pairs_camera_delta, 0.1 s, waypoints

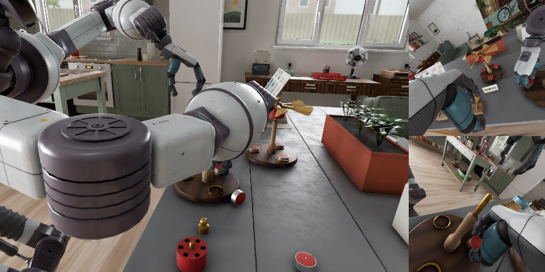R 51 91 819, -3 94 34, -42 -32 85, 30, tips 21 30 153, 34 81 154, 9 81 153. L -69 -162 950, -3 94 34, -98 4 -20, 52, tips 21 -21 153, 34 -94 155, 9 -94 155. Base. Camera 406, 3 -94 -34

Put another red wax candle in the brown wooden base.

R: position x=+1 y=+2 z=+0 rotation rx=+0.2 ry=+0.5 rz=+0.1 grip=+2 thumb thumb_x=+0 thumb_y=-1 thumb_z=+0 index index_x=+0 index_y=+1 index_z=+0 middle middle_x=+0 middle_y=+1 middle_z=+0 | L: position x=+1 y=+1 z=+0 rotation rx=-0.3 ry=-0.1 rz=+0.0 thumb thumb_x=+0 thumb_y=+0 thumb_z=+0 middle middle_x=+0 middle_y=+0 middle_z=+0 | base forward=+1 left=+0 turn_left=+0.0
